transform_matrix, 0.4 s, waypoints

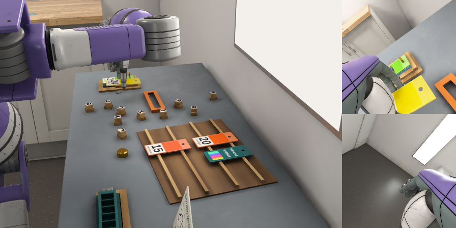R 355 -9 281, 0 0 -100, 100 0 0, 96, tips 15 -12 123, 21 106 124, 4 106 125, -13 107 122. L -338 435 65, 1 0 -100, 100 1 1, 46, tips 15 -15 124, 24 -76 126, 7 -76 125, -10 -42 58. Base. Camera 904 380 532, -89 15 -43, 18 98 -3
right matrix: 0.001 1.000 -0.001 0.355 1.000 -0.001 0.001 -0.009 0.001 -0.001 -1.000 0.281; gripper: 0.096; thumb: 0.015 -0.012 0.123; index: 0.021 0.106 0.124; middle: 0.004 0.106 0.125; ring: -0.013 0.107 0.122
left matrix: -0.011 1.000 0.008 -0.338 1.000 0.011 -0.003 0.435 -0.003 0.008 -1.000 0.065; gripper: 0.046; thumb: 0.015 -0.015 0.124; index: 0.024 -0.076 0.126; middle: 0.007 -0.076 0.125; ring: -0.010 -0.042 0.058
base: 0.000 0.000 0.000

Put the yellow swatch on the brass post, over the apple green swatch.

right matrix: 0.001 1.000 0.000 0.355 1.000 -0.001 0.000 -0.009 0.000 0.000 -1.000 0.281
left matrix: -0.005 1.000 0.000 -0.430 1.000 0.005 -0.003 0.409 -0.003 0.000 -1.000 0.065; gripper: 0.031; thumb: 0.015 -0.023 0.123; index: 0.024 -0.073 0.125; middle: 0.006 -0.073 0.125; ring: -0.010 -0.041 0.058
